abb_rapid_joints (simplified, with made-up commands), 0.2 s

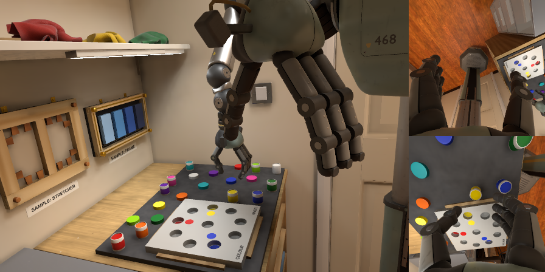R joints 39 114 -93 133 -38 -16 -17, 158 -485 991, 0 0 -100, -46 89 1, 59, tips 0 -39 145, 23 38 147, 0 38 147, -23 38 147. L joints 125 6 -110 96 -70 33 -90, 485 -23 1264, 0 0 -100, 0 -100 0, 126, tips 0 76 145, 23 -74 147, 0 -74 147, -23 -74 147. Torso joints 921. Base. Camera 724 174 1357, -56 -79 -27, -80 60 -9
T_ROB_R: MoveAbsJ [39.3,114.0,-93.5,132.7,-37.9,-15.7,-17.2], v10, fine, tool0;
T_ROB_R: g_MoveTo 58.5;
T_ROB_R: Set_thumb [0.0,-38.7,144.9];
T_ROB_R: Set_index [23.0,37.6,146.8];
T_ROB_R: Set_middle [0.0,37.6,146.8];
T_ROB_R: Set_ring [-23.0,37.6,146.8];
T_ROB_L: MoveAbsJ [124.7,6.0,-109.8,96.2,-70.4,32.6,-90.2], v10, fine, tool0;
T_ROB_L: g_MoveTo 126.1;
T_ROB_L: Set_thumb [0.0,75.7,144.9];
T_ROB_L: Set_index [23.0,-74.0,146.6];
T_ROB_L: Set_middle [0.0,-74.0,146.6];
T_ROB_L: Set_ring [-23.0,-74.0,146.6];
Set_torso [920.7];
Set_base [0.0,0.0,0.0];

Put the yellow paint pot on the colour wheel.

T_ROB_R: MoveAbsJ [39.0,113.3,-94.0,132.1,-37.1,-16.0,-17.5], v30, fine, tool0;
T_ROB_R: g_MoveTo 59.0;
T_ROB_R: Set_thumb [0.0,-39.1,144.9];
T_ROB_R: Set_index [23.0,38.0,146.5];
T_ROB_R: Set_middle [0.0,38.0,146.5];
T_ROB_R: Set_ring [-23.0,38.0,146.5];
T_ROB_L: MoveAbsJ [124.7,6.0,-109.8,96.1,-70.4,32.6,-90.2], v10, fine, tool0;
